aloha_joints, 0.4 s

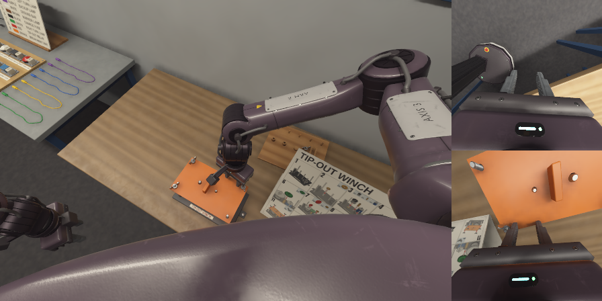R joints 81 27 -112 107 -67 -15 38, 368 -80 973, -1 0 -100, 77 64 -1, 38. L joints 94 92 -131 114 -54 -15 -144, 287 419 960, 0 -1 -100, 95 32 0, 41. Torso joints 920. Base. Head -10 60. Camera 121 -7 1614, 49 -9 -87, -17 -98 0
[1.632, 1.613, -2.294, 1.993, -0.948, -0.255, -2.522, 0.38, 1.410, 0.470, -1.961, 1.860, -1.161, -0.263, 0.671, 0.34, 0.920, 0.000, 0.000, 0.000, -0.174, 1.047]

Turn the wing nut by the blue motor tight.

[1.632, 1.616, -2.294, 1.994, -0.949, -0.257, -2.523, 0.38, 1.428, 0.560, -1.992, 1.913, -1.135, -0.277, 0.537, 0.34, 0.920, 0.000, 0.000, 0.000, -0.174, 1.047]
